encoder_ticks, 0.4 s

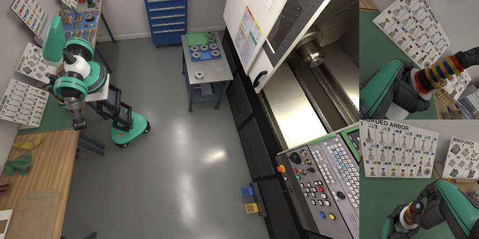R joints 35 30 -63 125 7 -99 103, 402 -23 205, 16 30 -94, 87 -50 -1, 20, tips 15 23 124, 16 71 125, 6 45 63, -10 43 56, -22 42 51. L joints 14 32 -70 86 76 31 50, 405 -35 86, 31 -95 -3, -95 -31 9, 64, tips 15 -10 124, 21 -88 125, 4 -90 125, -13 -93 121, -28 -91 108. Torso joints 431. Base. Camera -684 943 1361, -4 -43 -90, -99 13 -2
2450,2389,1332,3470,2124,925,3218,20,15,23,124,16,71,125,6,45,63,-10,43,56,-22,42,51,2211,2410,1255,3032,2914,2404,2620,64,15,-10,124,21,-88,125,4,-90,125,-13,-93,121,-28,-91,108,431,0,0,2048

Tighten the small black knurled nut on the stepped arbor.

2501,2559,1364,3462,2438,1292,2820,22,14,20,124,16,72,126,6,44,67,-10,42,58,-22,41,53,2209,2413,1262,3039,2924,2396,2611,49,19,-26,122,21,-82,126,4,-87,125,-13,-89,121,-26,-93,108,430,0,0,2048
